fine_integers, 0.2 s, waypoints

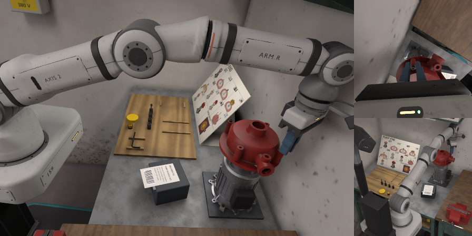R 797 -11 291, 0 0 -100, -78 -63 0, 14. Base. Camera 507 -429 637, 1 82 -58, 99 7 11
79699,-1051,29088,28368,-13490,7,1361,0,0,0

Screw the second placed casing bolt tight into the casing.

79824,-748,29151,30864,-5830,0,1361,3,2,0
